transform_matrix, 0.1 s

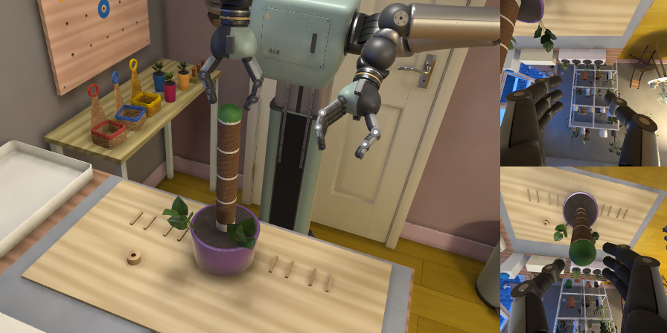R 603 2 476, 19 7 -98, -25 97 2, 59, tips 0 -39 145, 23 37 146, 0 38 146, -23 37 146. L 563 239 406, 80 -9 -60, 11 99 0, 65, tips 0 42 145, 23 -41 147, 0 -41 147, -23 -40 146. Base. Camera 1365 311 901, -77 -26 -59, -36 93 6
right matrix: -0.949 -0.251 0.189 0.603 -0.241 0.968 0.074 0.002 -0.201 0.025 -0.979 0.476; gripper: 0.059; thumb: 0.000 -0.039 0.145; index: 0.023 0.037 0.146; middle: 0.000 0.038 0.146; ring: -0.023 0.037 0.146
left matrix: -0.592 0.115 0.797 0.563 0.072 0.993 -0.089 0.239 -0.802 0.005 -0.597 0.406; gripper: 0.065; thumb: 0.000 0.042 0.145; index: 0.023 -0.041 0.147; middle: 0.000 -0.041 0.147; ring: -0.023 -0.040 0.146
base: 0.000 0.000 0.000

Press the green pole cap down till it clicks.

right matrix: -0.950 -0.250 0.188 0.603 -0.241 0.968 0.074 0.003 -0.200 0.025 -0.979 0.480; index: 0.023 0.038 0.146; middle: 0.000 0.037 0.146
left matrix: -0.593 0.115 0.797 0.563 0.073 0.993 -0.089 0.239 -0.802 0.005 -0.597 0.406; gripper: 0.066; index: 0.023 -0.042 0.146; ring: -0.023 -0.041 0.146
